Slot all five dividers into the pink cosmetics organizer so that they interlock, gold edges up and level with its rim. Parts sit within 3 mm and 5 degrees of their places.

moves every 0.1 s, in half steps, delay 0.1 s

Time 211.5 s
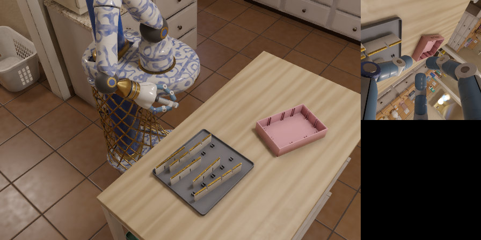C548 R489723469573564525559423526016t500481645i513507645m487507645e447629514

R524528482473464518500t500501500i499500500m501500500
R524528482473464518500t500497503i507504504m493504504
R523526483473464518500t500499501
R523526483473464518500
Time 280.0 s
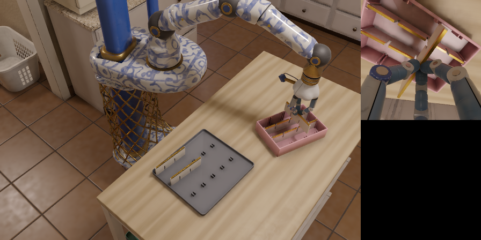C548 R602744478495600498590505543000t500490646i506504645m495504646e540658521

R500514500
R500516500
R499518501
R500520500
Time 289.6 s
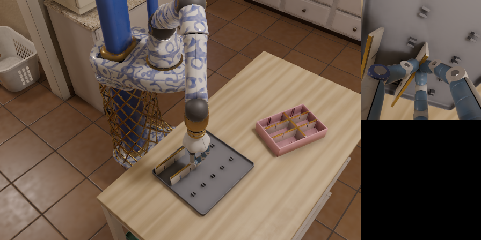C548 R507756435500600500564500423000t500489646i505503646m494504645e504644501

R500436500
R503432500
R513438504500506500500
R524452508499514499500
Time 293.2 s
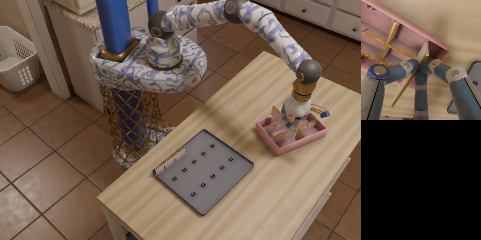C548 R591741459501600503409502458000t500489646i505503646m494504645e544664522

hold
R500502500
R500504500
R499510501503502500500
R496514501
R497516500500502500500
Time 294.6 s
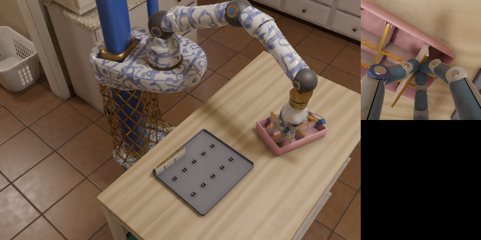C548 R591751459501600504408502460000t500489646i505503646m494504645e546668521

R500528500
R500524500
R500518500
R500512500
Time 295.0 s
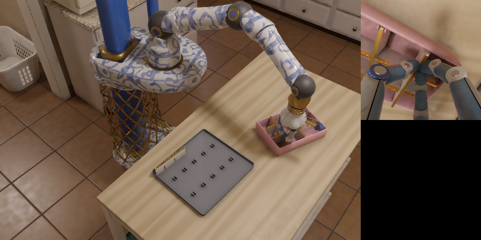C548 R591757459500600504408502460000t500489646i505503646m494504645e547670520

R500506500
hold
hold
Rt500494499i505503501m495502501
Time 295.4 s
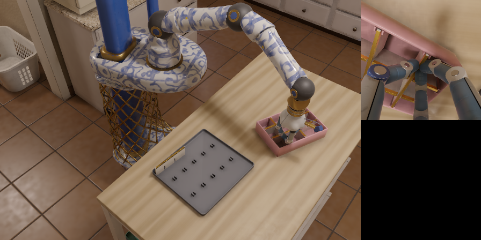C548 R591758459501600504408502460000t500489646i505503646m494504645e547671520

hold
Rt500494499i504502501m496502501
R500500500t500493500m497501501
Rt500497501
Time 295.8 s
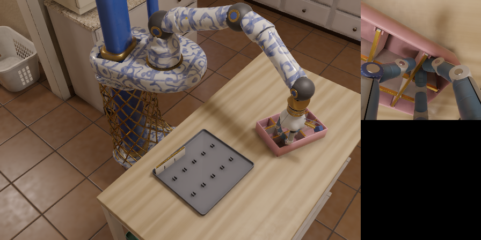C548 R591758459501600504408502460011t500481645i510506647m490506646e547671520

Rm499500500
Rt500500501
hold
Rt500499501
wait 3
R499496499
R497488500
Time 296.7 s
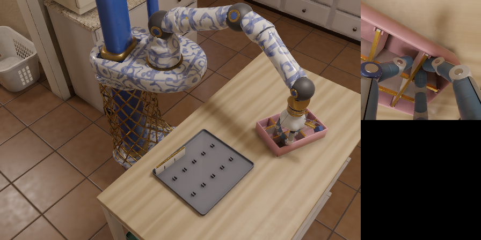C548 R591758459501600504408502460014t500479647i510506647m489506646e547670520

R497480500
R496468499
R493458498500498500500
R480460497499490499500
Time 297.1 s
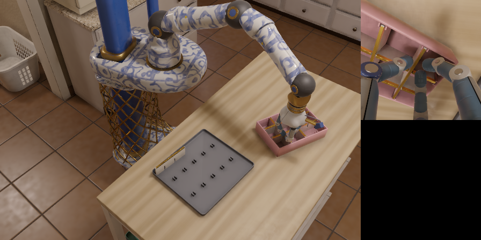C548 R590752459501600504409502459014t500479647i510506647m489506646e545667521

R468468492497484497500e488464514
R452480491493476496500
R441490488490470493500
R431496486487466493500
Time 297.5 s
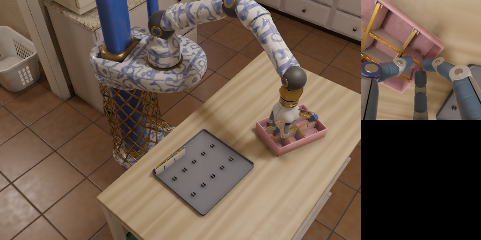C548 R580747457505600500417504444014t500479647i510505647m489506646e541656524

R428498486485466493500
R430498487483466494500
R430498487483464497500
R431498486484464501500
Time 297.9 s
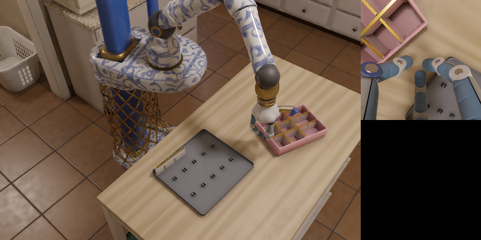C548 R564747454511599490436499423014t500479647i510506647m489506646e532644526

R431500486484466501500
R431500486484466501500
R428500486484466504500
R430498487484466507500
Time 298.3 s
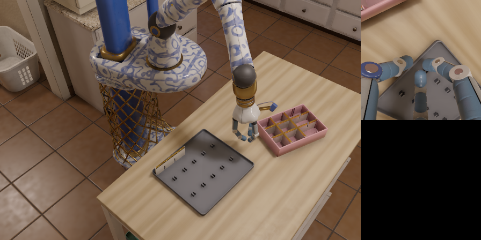C548 R549747451514597481458489410014t500479647i510506647m489506646e522637525

R431498486486466508500
R431498486487468510500
R431498486491468511500
R431498486496466513500
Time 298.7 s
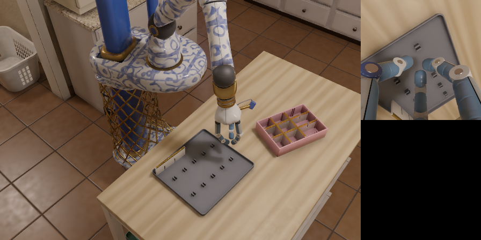C548 R534746448513596475483478404014t500479647i510506647m489506646e512632523

R430500484498466516500
R431502483504466516500
R431502483508466517500
R432502485508466517500
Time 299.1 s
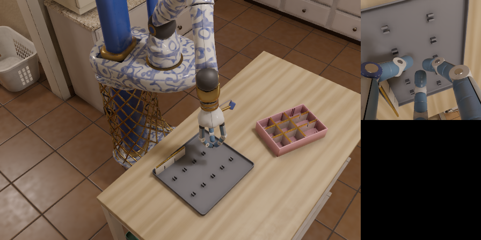C548 R518747445508598480512480403014t500479647i510505647m489506646e506632518

R432502485507468513500
R430502484508466511500
R432502485508466511500
R432502485510466510500
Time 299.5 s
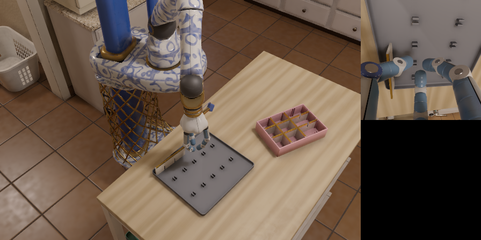C548 R503747442503599488539487409014t500479647i510505647m489506646e500633512

R432502485510466507500
R432504485510466507500
R439508486508470506500
R454512489508476503500
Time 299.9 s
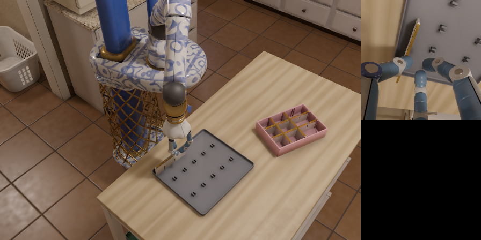C548 R488748439501600496561496421014t500479647i510505647m489506646e493636506

R469512494507484502500
R483512497506492503500
R494508497
hold
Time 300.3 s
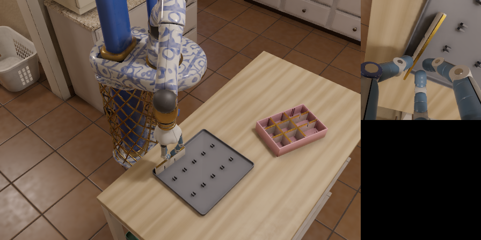C548 R484751438500600500567500426014t500479647i510505647m489506646e491639502

R499502501500500500500
hold
R500500500
Rt500502500i507504500m494504500
hold
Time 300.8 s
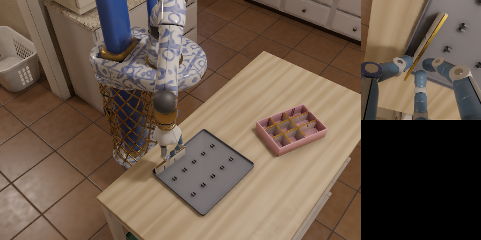C548 R484751438500600500567500426014t500479647i510506647m489506646e491639502

hold
hold
R500502500
R500504500
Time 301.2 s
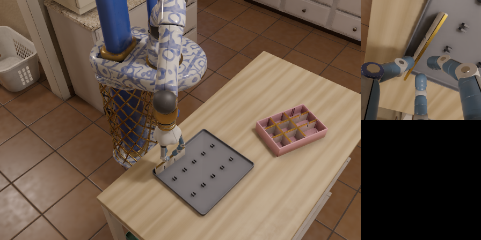C548 R484751438500600500567500426022t500481647i516509647m484509646e491639502

R500504500
R500506500
R500508500
R500510500
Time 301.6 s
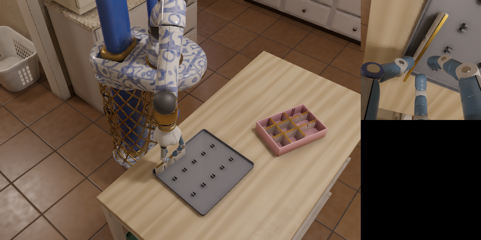C548 R484752438500600500567500426022t500481647i517509647m483509646e491640502

R501514501
R501516501
R500518500
R500518500
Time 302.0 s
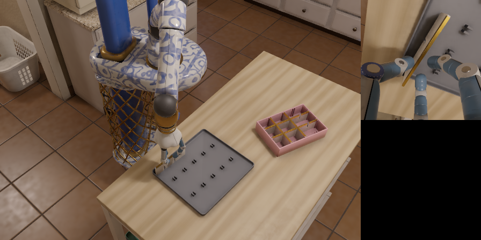C548 R484756438500600500567500426022t500481647i517509647m483509646e492641500

R500514500
R500510500
R500506500
hold
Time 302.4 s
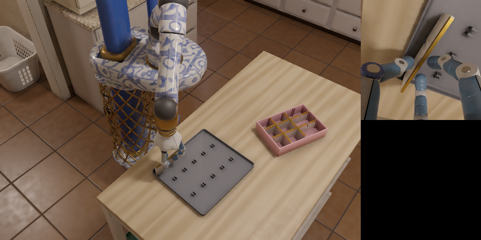C548 R484759438500600500567500426022t500481647i517509647m483509646e492642499

hold
R500500500
hold
Rt500503500i497499500m502499500
Rt500505500i495497500m504498500
Rt500505500m504498500
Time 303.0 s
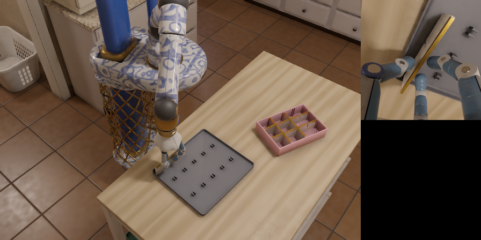C548 R484759438500600500567500426018t500483647i514509647m485509647e492642499

Rt500505500i495497500m504498500
Rt500505500i495497500m504498500
Rt500505500i495497500m504498500
Rt500501500i499499500m504497500
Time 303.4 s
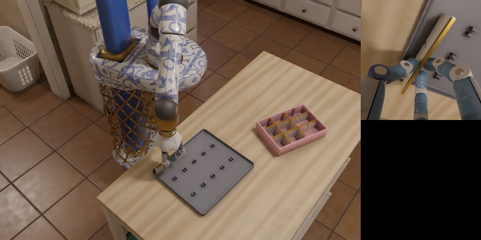C548 R484759438500600500567500426008t500489647i510506648m489507647e492642499

Rm505497500
Rm505496499
Rm506496499
Rt500508496i491494495m508495495
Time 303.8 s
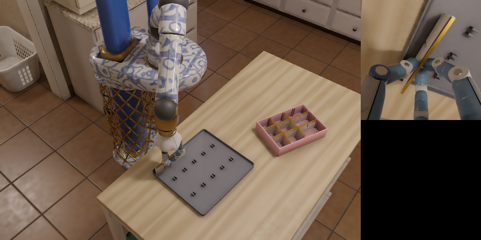C548 R484759438500600500567500426006t500487648i510506647m493505648e492642499

Rt500514493i483490490m514491490
Rt500519490i479488486m519488485
Ri481489486m518488486
hold
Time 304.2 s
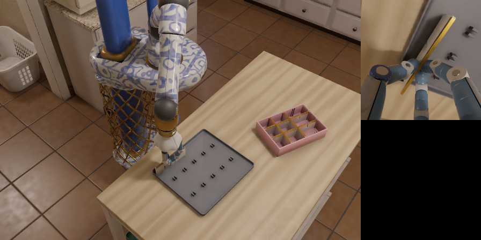C548 R484759438500600500567500426000t500490647i506504646m495504646e492642499

Rt500516491i481488486
hold
R500498500
R500492500
R500482500
R500464500
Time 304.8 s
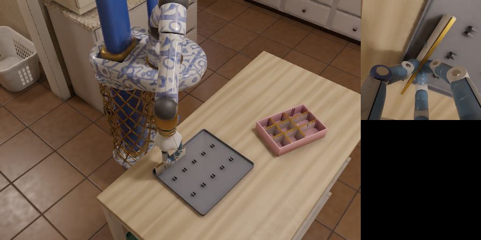C548 R484757438500600500567500426000t500490647i506504646m495504646e492641500

R500448500
R501436501
R506430503501502499500
R517438506500508500500
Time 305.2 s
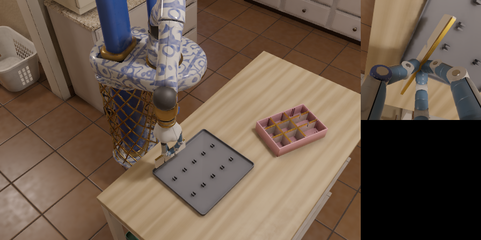C548 R485744439500600500566500425000t500490647i506504646m495504646e491636506

R532452511497514500500
R552470519494522497500
R567484527493528496500
R577494528490532496500
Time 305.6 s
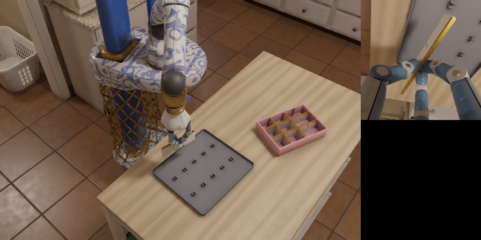C548 R495736442501600496554496416000t500490647i506504646m495504646e495631514

R583500531490534493500
R583502531490536490500
R583502531490536490500
R584502533492534489500
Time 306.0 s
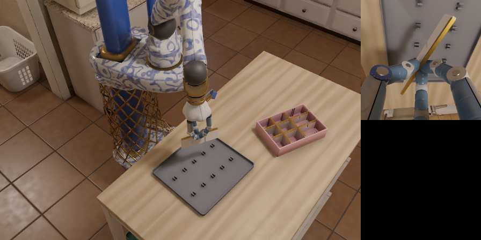C548 R514737448504599487529486405000t500490647i506504646m495504646e501628522

R581500533493534484500
R581496533495534483500
R583494531495534483500
R584492533495534480500
